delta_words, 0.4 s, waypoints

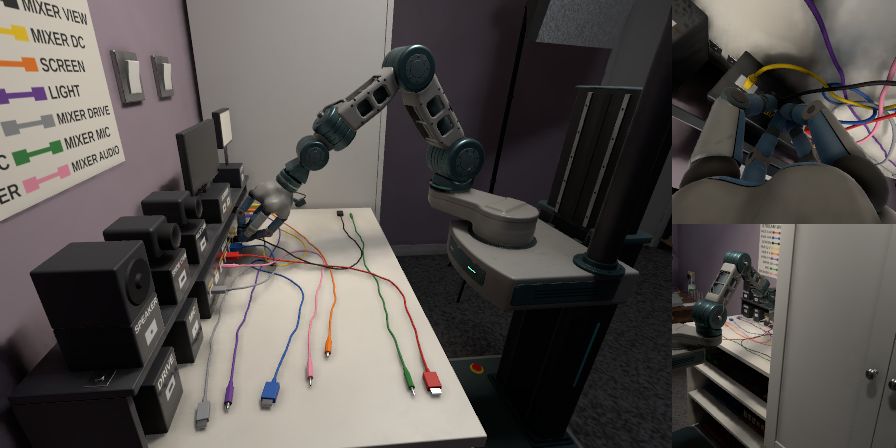R -223 363 766, -65 75 -11, 10 -6 -99, 17, tips 0 -25 157, 7 0 158, 0 11 160, -5 0 157. Base. Camera 430, 0 40 92, 100 -1 0

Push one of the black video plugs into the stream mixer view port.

R left 2 up 1 tipaway 0 open 18t500483500i498500497m500499498r500500498
